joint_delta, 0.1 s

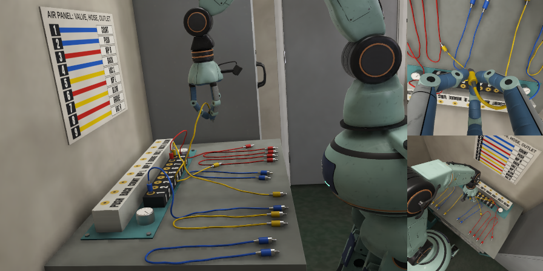R joints -1 14 116 -3 47 -66, 418 -1 1055, -1 -3 -100, 36 93 -3, 8, tips 0 -19 145, 8 4 145, -7 3 145. Torso joints 322. Base. Camera 253 1000 1271, 18 -95 -26, -98 -16 -11

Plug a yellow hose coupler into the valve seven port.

R540542425547521269493t500513493i488490492m512492492
